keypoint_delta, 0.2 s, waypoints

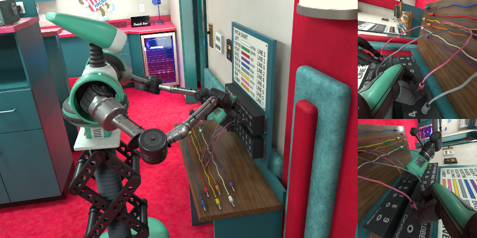R 221 587 1247, 66 74 9, -13 0 99, 2, tips 18 35 124, 17 59 126, 7 45 63, -10 43 56, -22 42 51. L 202 702 1383, 66 74 7, -11 1 99, 2, tips 17 -35 124, 16 -59 126, 7 -45 63, -10 -43 56, -22 -42 51. Base. Camera 1638, -3 41 91, 100 8 0

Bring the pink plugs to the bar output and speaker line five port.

R504502500501501496499500505t499499500i499502499m500500500r500500500l500500500 L504501501499500505500500496t500501500i500498500r500500500l500500500 B500500500
